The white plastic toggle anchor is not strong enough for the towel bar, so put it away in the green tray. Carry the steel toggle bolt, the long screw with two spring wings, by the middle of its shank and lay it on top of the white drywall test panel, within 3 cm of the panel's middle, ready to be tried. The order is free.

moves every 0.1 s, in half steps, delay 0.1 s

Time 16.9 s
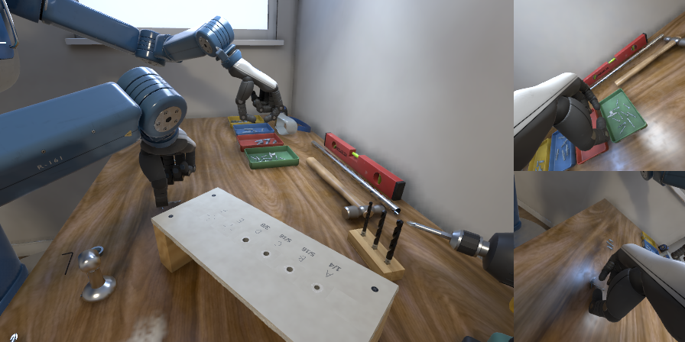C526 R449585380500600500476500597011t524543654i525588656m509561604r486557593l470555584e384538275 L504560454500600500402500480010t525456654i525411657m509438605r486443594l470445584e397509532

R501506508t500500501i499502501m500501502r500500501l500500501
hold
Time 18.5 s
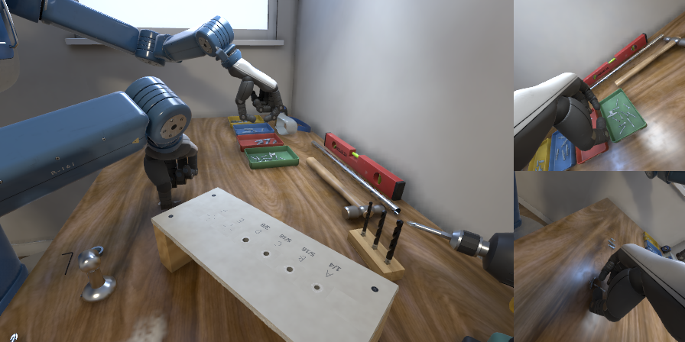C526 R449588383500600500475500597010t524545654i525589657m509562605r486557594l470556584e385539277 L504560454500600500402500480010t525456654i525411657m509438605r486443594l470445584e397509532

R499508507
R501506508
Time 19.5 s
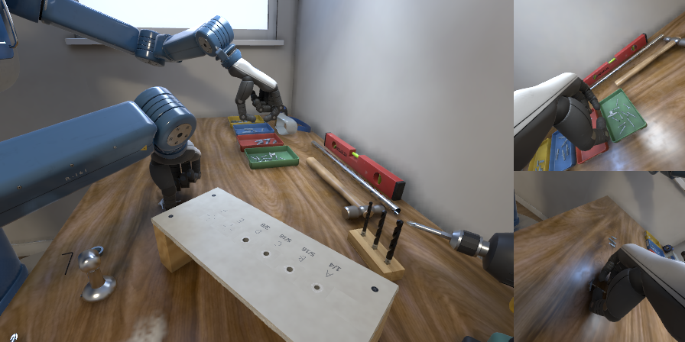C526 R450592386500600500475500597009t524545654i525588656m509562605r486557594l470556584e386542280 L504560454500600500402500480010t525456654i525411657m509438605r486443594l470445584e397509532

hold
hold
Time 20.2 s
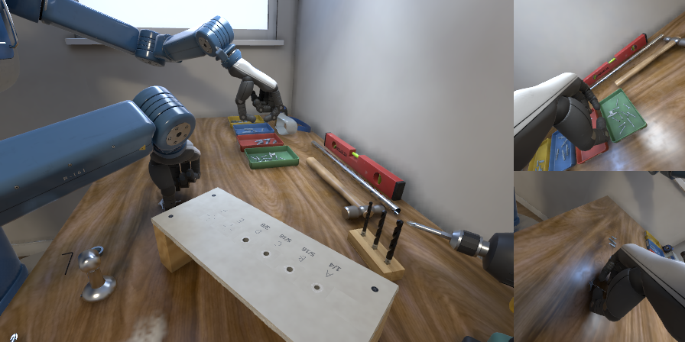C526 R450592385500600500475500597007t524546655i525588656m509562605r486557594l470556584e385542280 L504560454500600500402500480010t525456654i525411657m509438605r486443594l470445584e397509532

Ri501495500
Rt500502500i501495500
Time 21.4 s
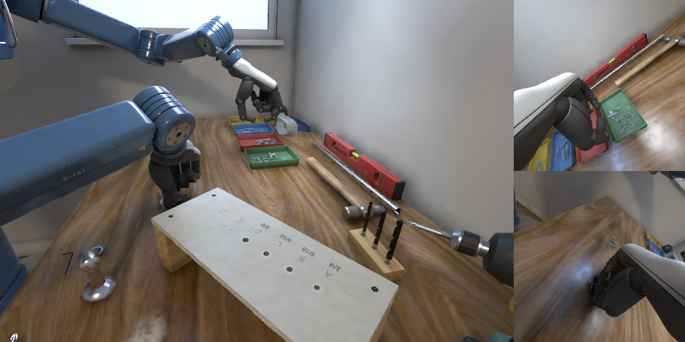C526 R450592385500600500475500597000t524557655i526575657m509562605r486557594l470556584e385541280 L504560454500600500402500480010t525456654i525411657m509438605r486443594l470445584e397509532

Rm500500495r500500496l501501496
Rm500500495r500500496l501501496
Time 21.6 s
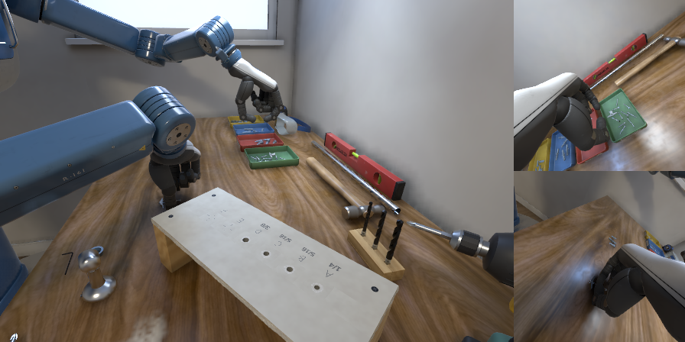C526 R450592385500600500475500597000t524557654i527574656m509562601r486557591l470556582e385542280 L504560454500600500402500480010t525456654i525411657m509438605r486443594l470445584e397509532

R497494500m500500496r500500496
R497486500m500500496r500501496l500501497
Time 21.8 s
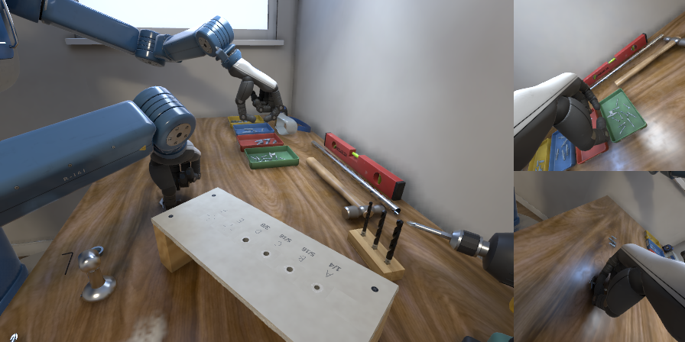C526 R450592385500600500475500597000t525557654i527574656m509562598r486557588l470557579e385542280 L504560454500600500402500480010t525456654i525411657m509438605r486443594l470445584e397509532

R499476502m500500496r500501496l500501497
R499464502500502500500
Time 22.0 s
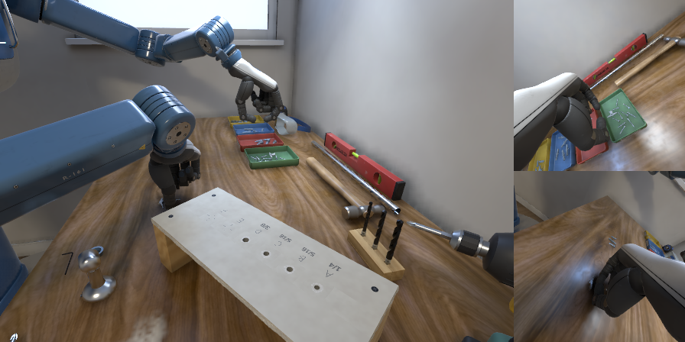C526 R450591385500600500475500597000t525557654i527574656m509562596r486557586l470557577e386541280 L504560454500600500402500480010t525456654i525411657m509438605r486443594l470445584e397509532

R502442497500512500500m500501497r499501497l500501498
R509420489500526500500
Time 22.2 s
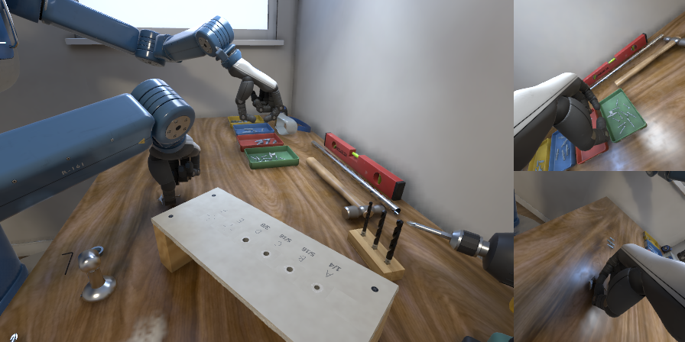C526 R450588385500600500475500597000t525557654i527574656m509562593r486558584l470558576e386540279 L504560454500600500402500480010t525456654i525411657m509438605r486443594l470445584e397509532

R517410478500534500500
R527414466500536500500r500502499
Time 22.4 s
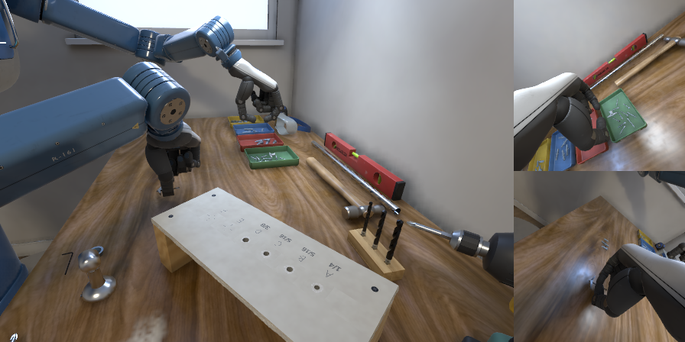C526 R451580384500600500484500599000t525557654i527574656m509563592r486558582l469559575e386538277 L504560454500600500402500480010t525456654i525411657m509438605r486443594l470445584e397509532

R537424453502538501500
R545434444502538501500
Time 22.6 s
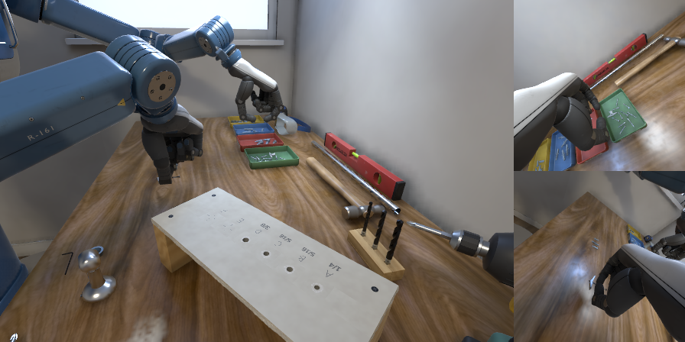C526 R453571381500600500496500600000t525557654i527574656m509563592r486559582l469559574e386534273 L504560454500600500402500480010t525456654i525411657m509438605r486443594l470445584e397509532

R551446436500538500500
R554456433498538499500
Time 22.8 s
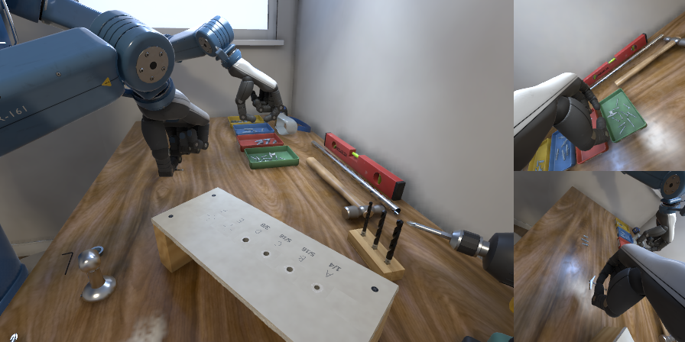C526 R458564375500600501510499599000t525557654i527574656m509563592r486560582l469559574e385530269 L504560454500600500402500480010t525456654i525411657m509438605r486443594l470445584e397509532

R556466430498538499500e491478480
R559472427497538500500
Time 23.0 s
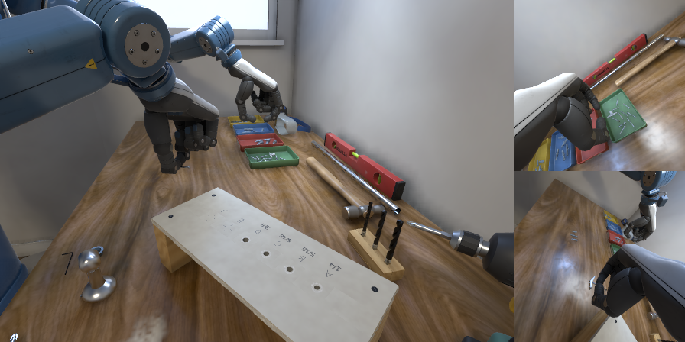C526 R464560368500600501524499597000t525557654i527574656m509563592r486560582l469559574e383526265 L504560454500600500402500480010t525456654i525411657m509438605r486443594l470445584e397509532

R560480428498538499500
R560484425498538499500
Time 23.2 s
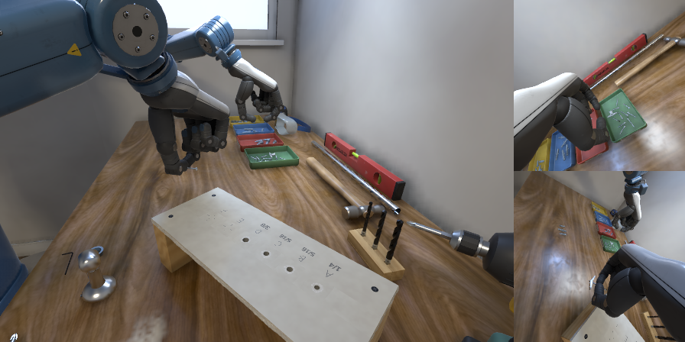C526 R470557360499600501537500593000t525557654i527574656m509563592r486560582l469559574e382524263 L504560454500600500402500480010t525456654i525411657m509438605r486443594l470445584e397509532

R560492425498538499500
R561494423498536499500
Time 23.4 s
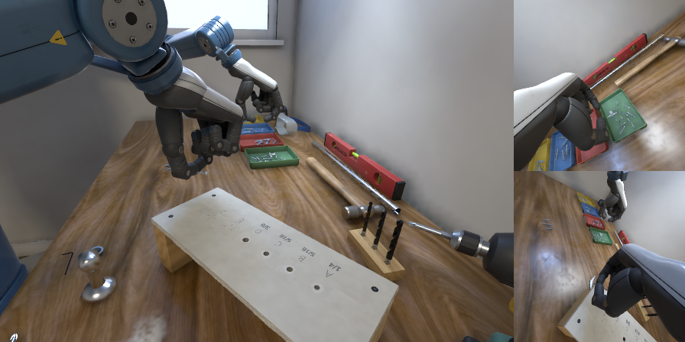C526 R477555353499600501549500587000t525557654i527574656m509563592r486560582l469559574e381522261 L504560454500600500402500480010t525456654i525411657m509438605r486443594l470445584e397509532

R560502425498536499500
R560506425497538498500
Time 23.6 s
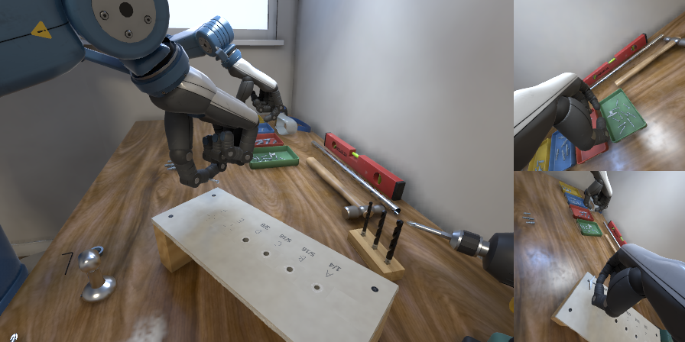C526 R483555345499600501561500580000t525557654i527574656m509563592r486560582l469559574e380520259 L504560454500600500402500480010t525456654i525411657m509438605r486443594l470445584e397509532

R559516427497538498500
R556522430497536498500
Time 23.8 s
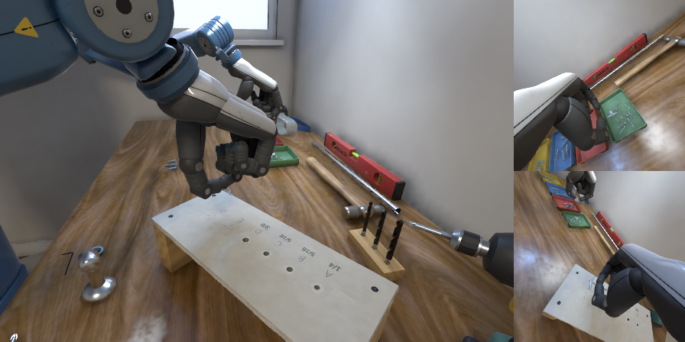C526 R490555337499600501571500571000t525557654i527574656m509563592r486560582l469559574e379519258 L504560454500600500402500480010t525456654i525411657m509438605r486443594l470445584e397509532

R546530442497528498500
R533532455497518498500
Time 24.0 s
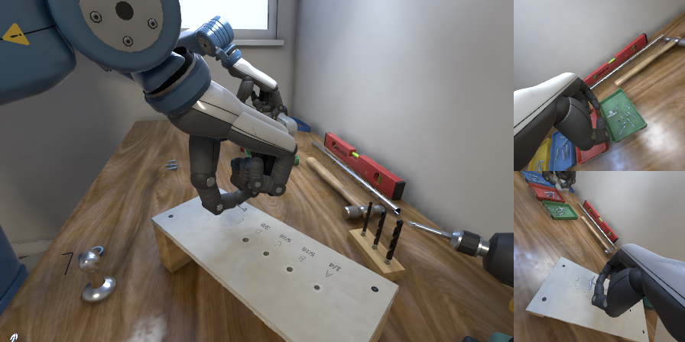C526 R496558329499600501579500561000t525557654i527574656m509563592r486560582l469559574e379519258 L504560454500600500402500480010t525456654i525411657m509438605r486443594l470445584e397509532

R520528472
R511520486
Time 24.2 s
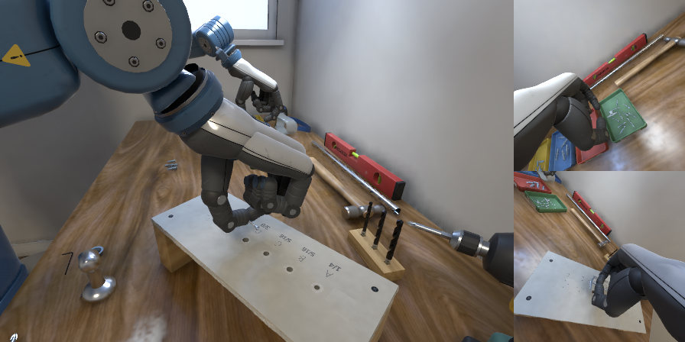C526 R500561324499600501584500555000t525557654i527574656m509563592r486560582l469559574e379520259 L504560454500600500402500480010t525456654i525411657m509438605r486443594l470445584e397509532

R502510497
R497502500498502499500
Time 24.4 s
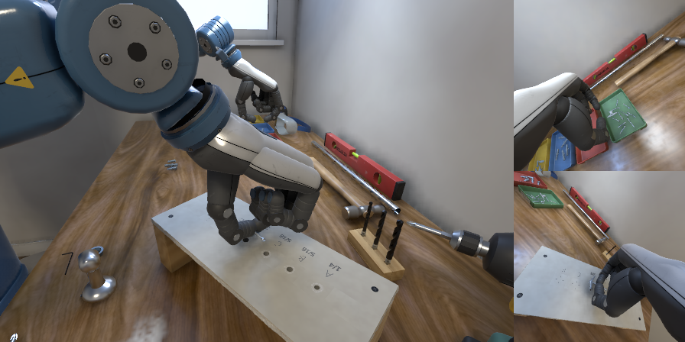C526 R502563322499600501584500554000t525557654i527574656m509563592r486560582l469559574e379521259 L504560454500600500402500480010t525456654i525411657m509438605r486443594l470445584e397509532

hold
hold
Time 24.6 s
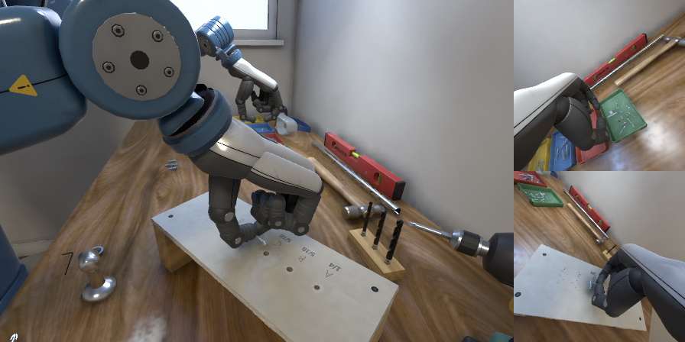C526 R502564322499600501584500554000t525557654i527574656m509563592r486560582l469559574e379521259 L504560454500600500402500480010t525456654i525411657m509438605r486443594l470445584e397509532

hold
R499500502
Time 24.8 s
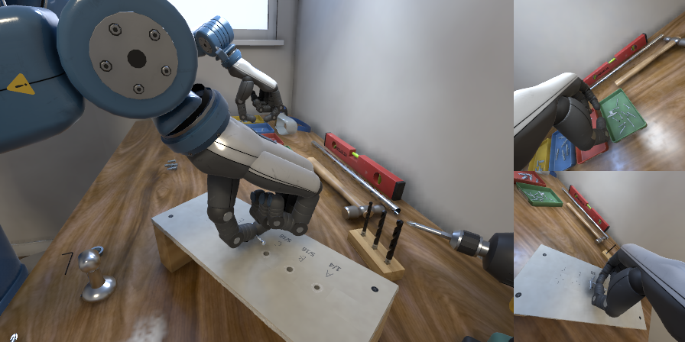C526 R502564322499600500585500553000t525557654i527574656m509563592r486560582l469559574e379521259 L504560454500600500402500480010t525456654i525411657m509438605r486443594l470445584e397509532

R499506502
R497508500
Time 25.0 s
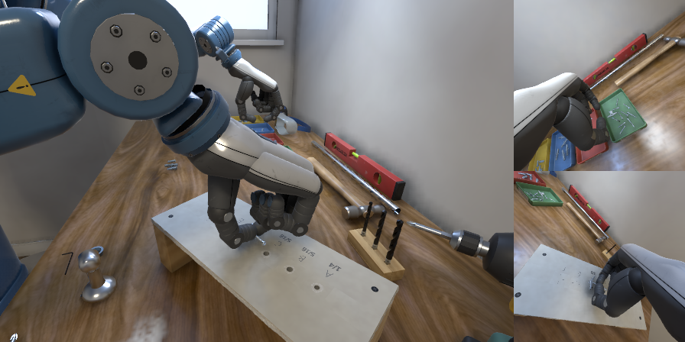C526 R502565322500600500584500553000t525557654i527574656m509563592r486560582l469559574e379521259 L504560454500600500402500480010t525456654i525411657m509438605r486443594l470445584e397509532

R497508500
R497506500
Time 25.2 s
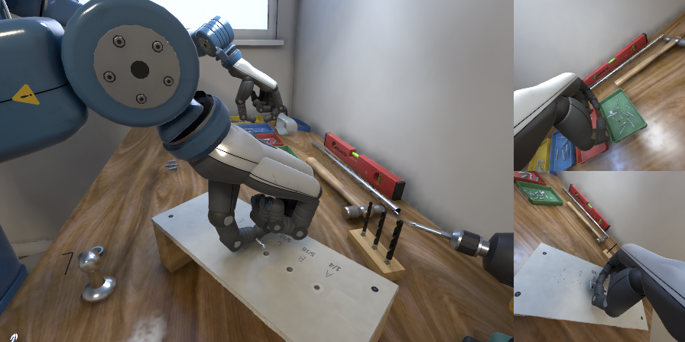C526 R502566322499600500584500554000t525557654i527574656m509563592r486560582l469559574e379522260 L504560454500600500402500480010t525456654i525411657m509438605r486443594l470445584e397509532

R498508503
R496508502
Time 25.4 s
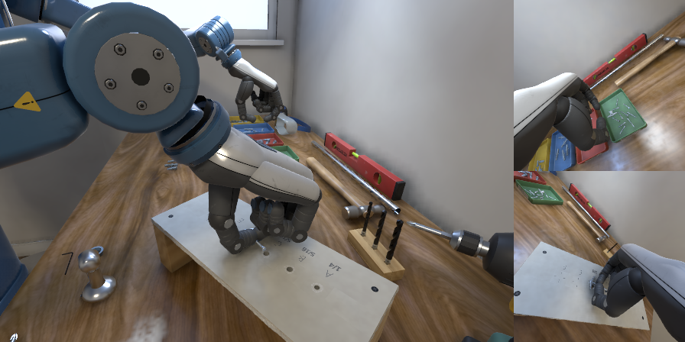C526 R502567322500600500584500553000t525557654i527574656m509563592r486560582l469559574e379522260 L504560454500600500402500480010t525456654i525411657m509438605r486443594l470445584e397509532

R497496500
hold
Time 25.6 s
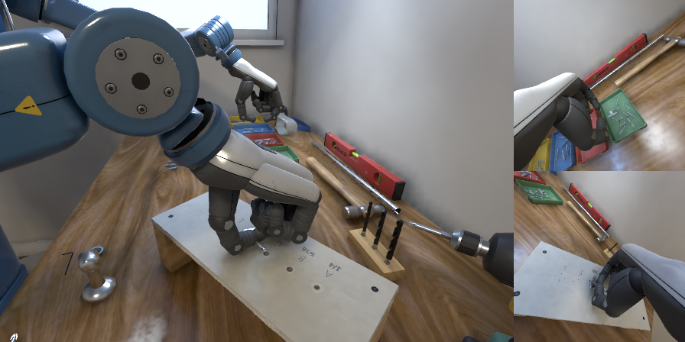C526 R502567322500600500585500553000t525557654i527574656m509563592r486560582l469559574e378522260 L504560454500600500402500480010t525456654i525411657m509438605r486443594l470445584e397509532

hold
hold
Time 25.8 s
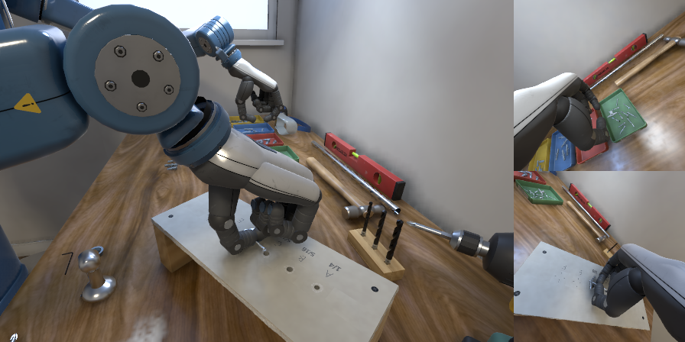C526 R502567322499600500585500553000t525557654i527574656m509563592r486560582l469559574e379522260 L504560454500600500402500480010t525456654i525411657m509438605r486443594l470445584e397509532

hold
hold
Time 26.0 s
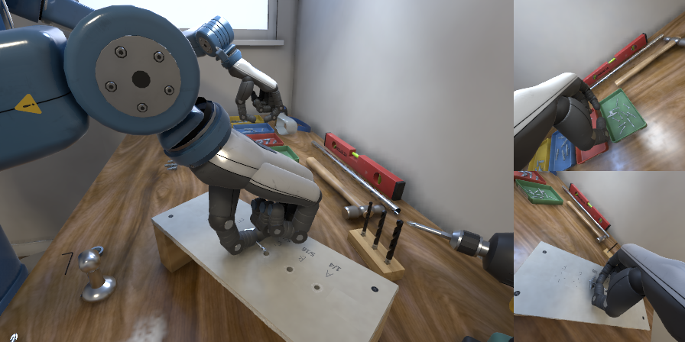C526 R502567322499600500584500553000t525557654i527574656m509563592r486560582l469559574e378522260 L504560454500600500402500480010t525456654i525411657m509438605r486443594l470445584e397509532

R496496502t500502500
R498494503t500501500i500499500
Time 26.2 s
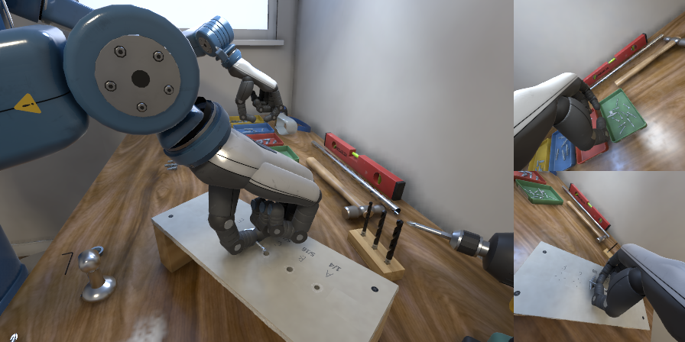C526 R502567322499600500585500553000t525557654i527574656m509563592r486560582l469559574e378522260 L504560454500600500402500480010t525456654i525411657m509438605r486443594l470445584e397509532

Rt500499500i500501500
R499492502
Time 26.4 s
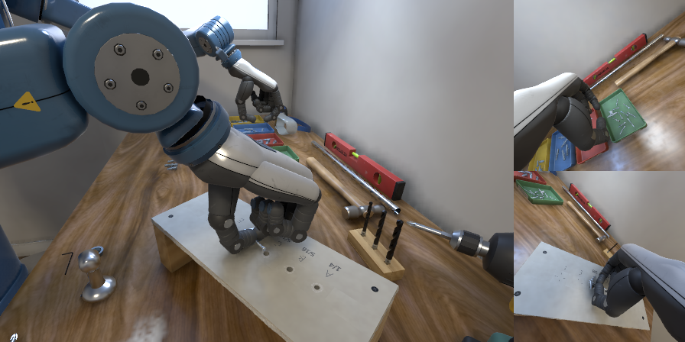C526 R502567322500600500584500553000t525557654i527574657m509563592r486560582l469559574e378522260 L504560454500600500402500480010t525456654i525411657m509438605r486443594l470445584e397509532

R497490500t500499500i500501500
R497484500t500497500i499503500m500500502r500499502l500499502
